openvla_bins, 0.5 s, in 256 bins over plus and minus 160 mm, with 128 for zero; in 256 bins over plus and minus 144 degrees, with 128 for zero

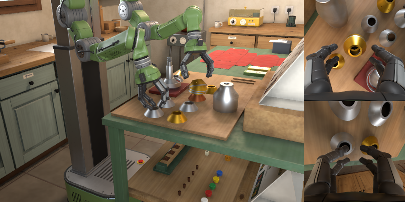R 19 11 1085, 32 91 26, 89 -19 -42, 26, tips 18 -21 146, 18 21 147, -18 21 146, -18 -21 147. L 194 -112 1239, 8 100 -1, -99 8 -9, 83, tips 18 50 147, 18 -50 147, -18 -50 147, -18 50 147. Base. Camera 481, -3 -93 -38

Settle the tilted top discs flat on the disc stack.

128 128 128 128 128 128 54 128 128 128 128 128 128 128 128 128 128 128 128 129 138 128 128 128 128 169 128 128 128 128 128 128 128 128 128 128 127 128 128 128 128
